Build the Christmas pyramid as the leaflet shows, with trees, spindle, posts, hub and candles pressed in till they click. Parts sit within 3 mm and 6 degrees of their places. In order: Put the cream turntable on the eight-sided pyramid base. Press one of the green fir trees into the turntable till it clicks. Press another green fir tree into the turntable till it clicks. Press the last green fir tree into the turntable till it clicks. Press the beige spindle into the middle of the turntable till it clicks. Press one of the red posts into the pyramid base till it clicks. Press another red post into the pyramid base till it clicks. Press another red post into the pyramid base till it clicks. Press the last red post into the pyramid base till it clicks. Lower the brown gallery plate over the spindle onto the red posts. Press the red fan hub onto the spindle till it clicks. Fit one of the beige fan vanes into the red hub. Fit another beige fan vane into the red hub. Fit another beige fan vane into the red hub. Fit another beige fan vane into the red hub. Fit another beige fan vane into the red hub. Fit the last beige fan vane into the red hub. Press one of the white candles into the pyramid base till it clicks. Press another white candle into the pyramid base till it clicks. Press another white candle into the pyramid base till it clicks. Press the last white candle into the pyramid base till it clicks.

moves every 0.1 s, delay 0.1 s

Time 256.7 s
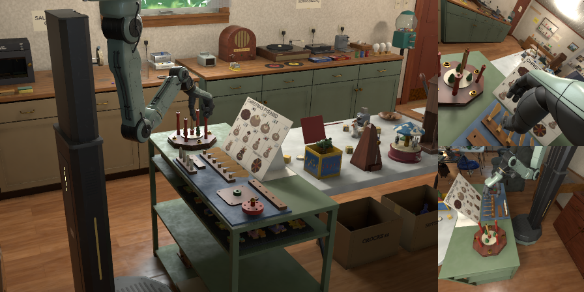C522 R480689794502600505577495563046t519524648i531589650m508589650r487548580e420672700

R524512454498497500500
R523514454499498500500
R522514454499498500500
R521514453499498500500
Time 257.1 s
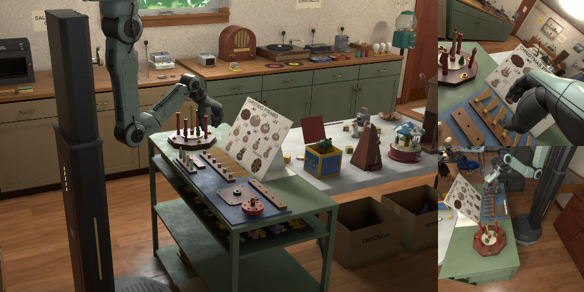C522 R492694771501600504573497568046t519524648i531589650m508589650r487548580e415673692

R521515453499498500500
R520516453
R520516453499499499500
R519516453
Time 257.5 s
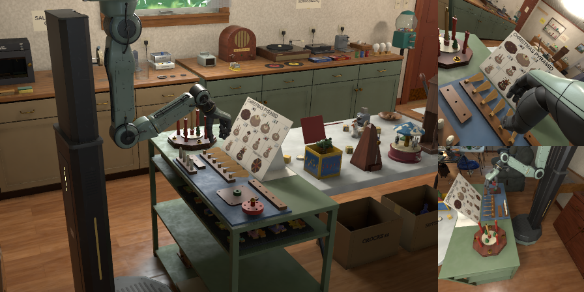C522 R502701751500600503571498571046t519524648i531589650m508589650r487548580e410673690

R518516453
R518516453499500499500
R518516453499499499500
R518517453
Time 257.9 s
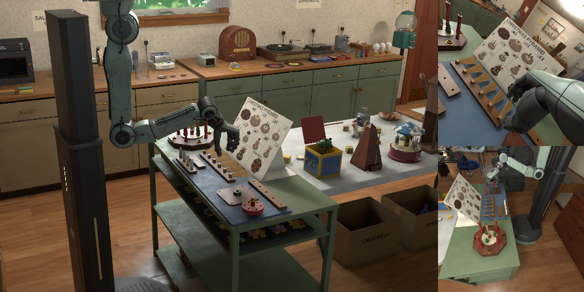C522 R510708730501600504570497571046t519524648i531589650m508589650r487548580e409673691

R518519453
R516522454499500499500
R515524456
R512528463
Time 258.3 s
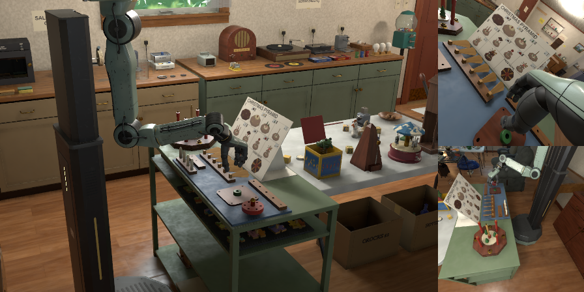C522 R518716709502600504569496572046t519524648i531589650m508589650r487548580e415673692

R510529473
R505525485
R502516495499500499500
R500508500
